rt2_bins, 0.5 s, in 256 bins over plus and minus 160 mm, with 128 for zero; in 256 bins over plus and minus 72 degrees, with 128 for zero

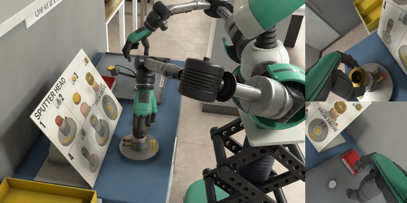R 495 -249 1012, 0 0 -100, 96 26 0, 50, tips 15 14 124, 23 79 125, 6 79 125, -10 40 66, -22 39 60. L 461 142 948, 0 0 -100, 1 -100 0, 44, tips 16 -17 124, 23 -76 125, 6 -76 125, -10 -43 56, -22 -42 51. Base. Camera 417 956 1643, 0 -81 -58, -100 -3 3

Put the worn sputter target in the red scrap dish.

0 123 196 125 128 128 141 121 128 128 128 128 128 128 128 128 128 128 128 128 128 128 128 130 145 152 128 127 97 179 128 128 128 128 128 128 128 128 128 128 128 128 128 128 128 128 128 128
